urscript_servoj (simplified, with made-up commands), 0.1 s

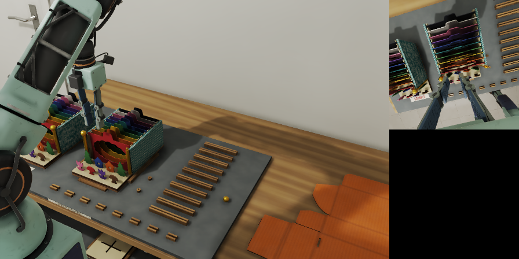R joints 10 48 50 98 -44 55 56, 501 214 989, 1 0 -100, 0 -100 0, 30. Torso joints 446. Base. Camera -228 -503 1620, 73 38 -56, 46 -89 0
servoj([0.1823, 0.8326, 0.8701, 1.7106, -0.7600, 0.9631, 0.9851])
rq_move(199)
set_torso([0.446])
set_base([0.000, 0.000, 0.0000])

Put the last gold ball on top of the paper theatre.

servoj([0.3028, 0.8220, 0.8728, 1.7694, -0.7747, 0.9292, 0.9084])
